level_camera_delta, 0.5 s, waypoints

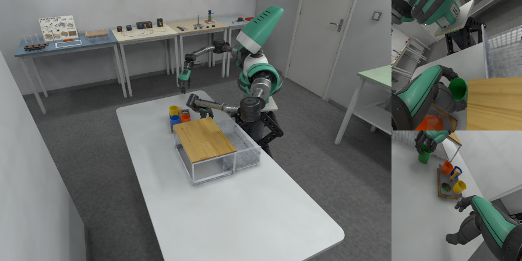R -82 809 1606, -2 100 -2, -41 -2 -91, 70, tips 15 4 124, 23 89 125, 6 89 125, -10 41 66, -22 39 60. L 48 865 1262, 0 100 0, -64 0 -77, 53, tips 15 -10 125, 24 -79 125, 6 -77 125, -10 -40 61, -21 -40 56. Base. Camera 930, -1 59 81, 100 2 0

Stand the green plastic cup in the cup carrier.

R500500500500500499500t500499500i500500500m500500500r500500499l500500500 L490467511500499500485t500490499i499505499m500505499r500499495l500499497 B500500500
